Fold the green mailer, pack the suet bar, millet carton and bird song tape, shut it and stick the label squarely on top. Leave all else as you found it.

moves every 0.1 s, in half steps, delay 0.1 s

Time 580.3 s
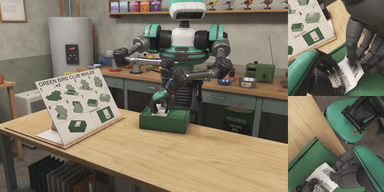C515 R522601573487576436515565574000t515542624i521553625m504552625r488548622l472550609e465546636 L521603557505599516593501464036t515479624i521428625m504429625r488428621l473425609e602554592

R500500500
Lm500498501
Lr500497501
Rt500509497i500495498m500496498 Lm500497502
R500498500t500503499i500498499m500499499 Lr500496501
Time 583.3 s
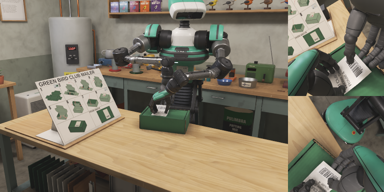C515 R523599576487576436515565574021t516529624i521565625m504565625r488566622l472567609e464545637 L521603557505599516593501464037t515479624i521427625m504428625r487427621l473425609e602554592

R508496528
R510496538
R511494545e489496508
R511494545
R507496530 Lm499494503
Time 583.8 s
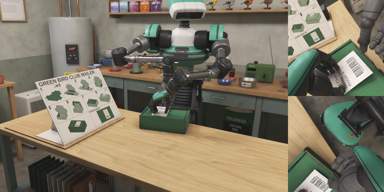C515 R526598586487576436515565574021t516529624i521565625m504565625r488566622l472567609e461545639 L521603557505599516593501464037t515479624i521427625m504428625r487427621l473425609e602554592

R503498511
hold
R500500497
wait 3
R499502496
hold
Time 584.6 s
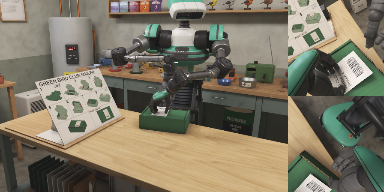C515 R526597587487576436515565574021t516529624i521565625m504565625r488566622l472567609e461545639 L521603557505599516593501464037t515479624i521427625m504428625r487427621l473425609e602554592

hold
hold
R490498501501508499500t499493500i500506500m500506500r500506500l500506500 L503504500
R480494503504516499500t499490500i500510500m500510500r500510500l500510500 L503498500m500493502
R475492506506522497500t500491500 L500492500m500494502
